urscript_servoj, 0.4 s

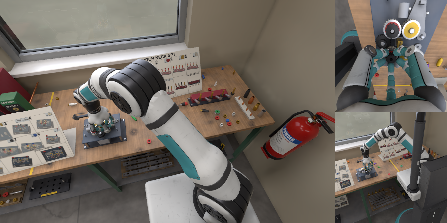R joints -40 44 86 0 50 93, 528 393 969, 0 -1 -100, 61 -79 1, 28, tips 0 -22 146, 21 -7 146, 13 17 146, -13 18 147, -22 -8 147. Torso joints 756. Base. Camera 15 173 1694, 59 -14 -80, -23 -97 0
servoj([-0.7001, 0.7640, 1.4997, -0.0067, 0.8757, 1.6158])
rq_move(210)
set_thumb([0.000, -0.022, 0.146])
set_index([0.021, -0.007, 0.146])
set_middle([0.013, 0.017, 0.146])
set_ring([-0.013, 0.018, 0.147])
set_little([-0.022, -0.008, 0.147])
set_torso([0.756])
set_base([0.000, 0.000, 0.0000])

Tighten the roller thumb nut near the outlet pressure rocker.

servoj([-0.6991, 0.7672, 1.4944, -0.0041, 0.8802, 0.7837])
rq_move(208)
set_index([0.022, -0.007, 0.147])
set_middle([0.013, 0.018, 0.147])
set_base([0.000, 0.000, -0.0001])
